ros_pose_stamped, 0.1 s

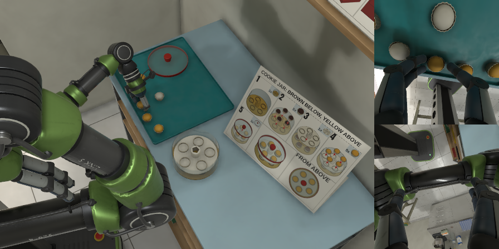R 276 -196 1496, 0 0 -100, 100 0 0, 126, tips 0 -75 146, 12 74 147, -12 74 147. L 450 427 851, 4 2 -100, 42 -91 0, 39, tips 0 29 146, 12 -28 147, -12 -28 147. Base. Camera 501 -460 2037, 8 54 -84, 99 -17 -2
right_pose: {position: {x: 0.2759, y: -0.1964, z: 1.4963}, orientation: {x: -0.707, y: -0.707, z: 0.002, w: 0.001}}
right_gripper: {position: 0.1261}
right_thumb: {thumb_x: 0.0000, thumb_y: -0.0748, thumb_z: 0.1456}
right_index: {index_x: 0.0115, index_y: 0.0736, index_z: 0.1467}
right_middle: {middle_x: -0.0115, middle_y: 0.0736, middle_z: 0.1467}
left_pose: {position: {x: 0.4500, y: 0.4267, z: 0.8508}, orientation: {x: -0.976, y: -0.215, z: -0.024, w: 0.007}}
left_gripper: {position: 0.0394}
left_thumb: {thumb_x: 0.0000, thumb_y: 0.0287, thumb_z: 0.1455}
left_index: {index_x: 0.0115, index_y: -0.0277, index_z: 0.1469}
left_middle: {middle_x: -0.0115, middle_y: -0.0279, middle_z: 0.1468}
base: {forward: 0.0000, left: 0.0000, turn_left: 0.000}

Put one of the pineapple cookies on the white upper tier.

right_pose: {position: {x: 0.2757, y: -0.1964, z: 1.4963}, orientation: {x: -0.707, y: -0.707, z: 0.002, w: 0.000}}
left_pose: {position: {x: 0.4497, y: 0.4264, z: 0.8422}, orientation: {x: -0.976, y: -0.215, z: -0.025, w: 0.008}}
left_gripper: {position: 0.0309}
left_thumb: {thumb_x: 0.0000, thumb_y: 0.0242, thumb_z: 0.1455}
left_index: {index_x: 0.0115, index_y: -0.0222, index_z: 0.1469}
left_middle: {middle_x: -0.0115, middle_y: -0.0229, middle_z: 0.1468}
